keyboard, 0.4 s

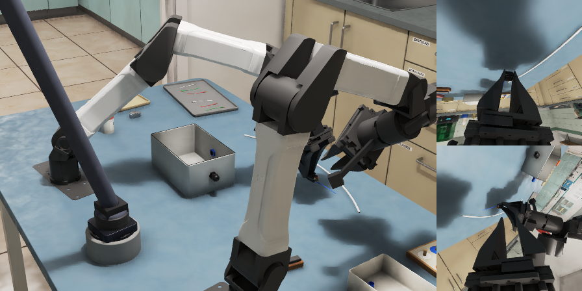R 223 554 1048, -39 58 71, -73 -66 15, 24. L 202 648 1183, 38 89 -26, 80 -17 57, 16. Camera 694, 1 45 90, 100 -1 0

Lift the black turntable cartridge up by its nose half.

L> a3 r30 s4 i3 e17 l13 x2
